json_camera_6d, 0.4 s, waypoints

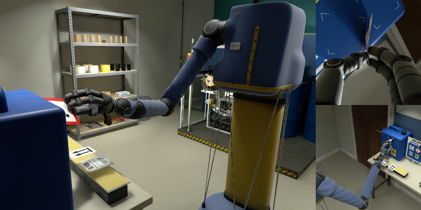R -286 -6 746, -51 -5 -86, 72 -57 -39, 0, tips 0 -10 175, 15 7 177, -15 7 177. Base. Camera 482, 1 -97 -25
{"arm": {"position": [-0.286, -0.006, 0.746], "rotation": [0.474, 0.818, -0.327, 0.721, -0.573, -0.389], "gripper": 0.000, "thumb": [0.000, -0.010, 0.175], "index": [0.015, 0.007, 0.177], "middle": [-0.015, 0.007, 0.177]}, "base": [0.000, 0.000, 0.000]}

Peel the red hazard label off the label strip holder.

{"arm": {"position": [-0.311, 0.013, 0.758], "rotation": [0.467, 0.822, -0.326, 0.541, -0.557, -0.629], "gripper": 0.000, "thumb": [0.000, 0.010, 0.165], "index": [0.015, -0.007, 0.170], "middle": [-0.015, -0.009, 0.170]}, "base": [0.000, 0.000, 0.000]}
